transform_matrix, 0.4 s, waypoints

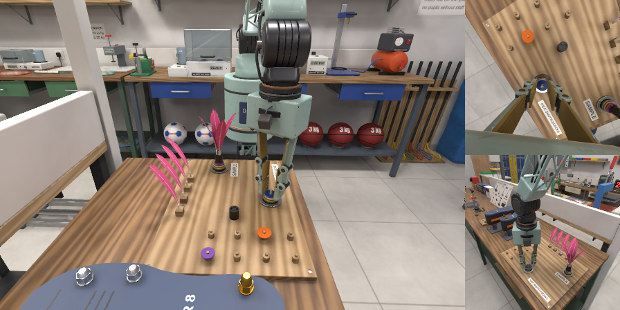R 855 16 45, 0 0 -100, -60 -80 0, 32. Camera 1383 -77 411, -89 -1 -46, -2 100 0
matrix: 0.800 -0.600 0.002 0.855 -0.600 -0.800 0.001 0.016 0.001 -0.002 -1.000 0.045; gripper: 0.032

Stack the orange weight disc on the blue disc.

matrix: 0.800 -0.600 0.001 0.855 -0.600 -0.800 0.000 0.016 0.001 -0.001 -1.000 0.053; gripper: 0.045
